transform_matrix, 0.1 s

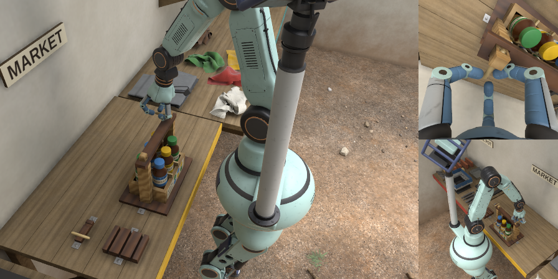R 371 -81 232, 17 0 -99, 5 100 1, 20, tips 0 -18 132, 15 9 133, -15 10 132. Base. Camera -21 805 1041, 15 -71 -69, -96 -28 8
matrix: -0.984 0.049 0.169 0.371 0.049 0.999 0.000 -0.081 -0.169 0.008 -0.986 0.232; gripper: 0.020; thumb: 0.000 -0.018 0.132; index: 0.015 0.009 0.133; middle: -0.015 0.010 0.132
base: 0.000 0.000 0.000

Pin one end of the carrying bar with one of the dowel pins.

matrix: -0.985 0.066 0.159 0.389 0.068 0.998 0.003 -0.081 -0.158 0.013 -0.987 0.231; thumb: 0.000 -0.017 0.132; index: 0.015 0.009 0.132; middle: -0.015 0.009 0.132
